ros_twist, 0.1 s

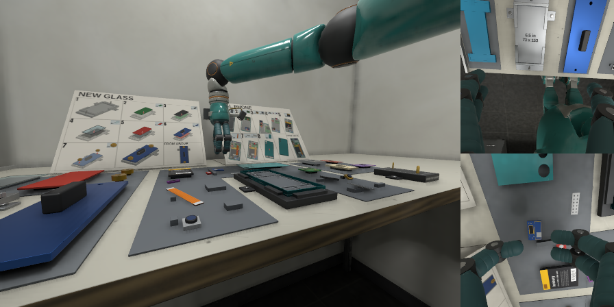R 622 -172 51, 0 -1 -100, -99 11 0, 31, tips 0 -25 129, 12 23 130, -12 23 130. L 367 217 214, 0 0 -100, 0 -100 0, 126, tips 0 75 145, 12 -74 147, -12 -74 147. Base. Camera 178 -33 90, 93 -36 -8, -36 -93 0

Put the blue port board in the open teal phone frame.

right_twist: {linear: {x: 0.000, y: 0.000, z: 0.000}, angular: {x: 0.00, y: 0.00, z: 0.00}}
right_gripper: {position: 0.031}
right_thumb: {thumb_x: 0.000, thumb_y: 0.000, thumb_z: 0.000}
right_index: {index_x: 0.000, index_y: 0.000, index_z: 0.000}
right_middle: {middle_x: 0.000, middle_y: 0.000, middle_z: 0.000}
left_twist: {linear: {x: 0.000, y: 0.000, z: 0.000}, angular: {x: 0.00, y: 0.00, z: 0.00}}
left_gripper: {position: 0.126}
left_thumb: {thumb_x: 0.000, thumb_y: 0.000, thumb_z: 0.000}
left_index: {index_x: 0.000, index_y: 0.000, index_z: 0.000}
left_middle: {middle_x: 0.000, middle_y: 0.000, middle_z: 0.000}
cmd_vel: {linear: {x: 0.000, y: 0.000}, angular: {z: 0.00}}
